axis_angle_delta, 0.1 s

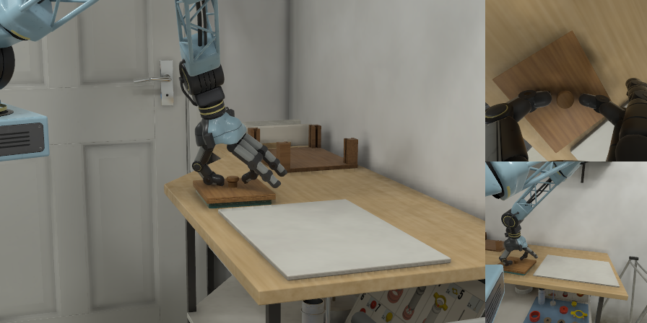R 634 -73 37, 32 2 -95, 55 -82 17, 45, tips 0 -37 157, 30 111 167, 0 32 160, -30 114 166. Camera -336 -1556 438, 55 81 -19, 83 -56 -1

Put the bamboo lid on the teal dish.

position: 0.0 0.0 0.0; rotation: -0.67 -0.69 0.27 0.1; gripper: 5.0; thumb: 0.0 -0.4 0.2; index: 0.0 1.2 -0.9; middle: 0.0 0.0 0.0; ring: 0.0 0.9 -0.8
